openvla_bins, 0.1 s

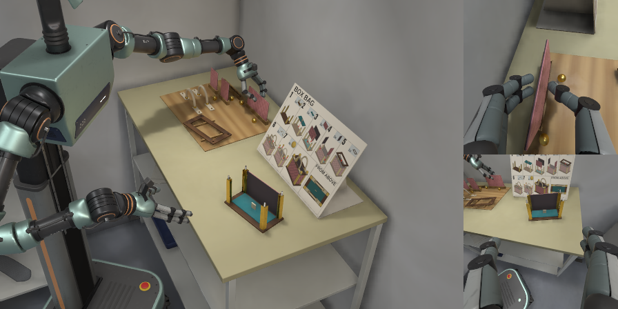R -176 140 1486, 65 5 76, 65 48 -59, 126, tips 0 -75 146, 12 74 147, -12 74 147. L 110 -245 2168, 44 89 15, -79 46 -40, 22, tips 0 20 145, 12 -19 147, -12 -19 147. Base. Camera 1251, 1 -78 -62

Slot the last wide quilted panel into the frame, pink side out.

128 128 128 128 128 128 255 128 128 128 128 128 128 128 128 128 128 128 128 128 128 128 31 128 125 128 128 132 128 128 132 128 128 128 128
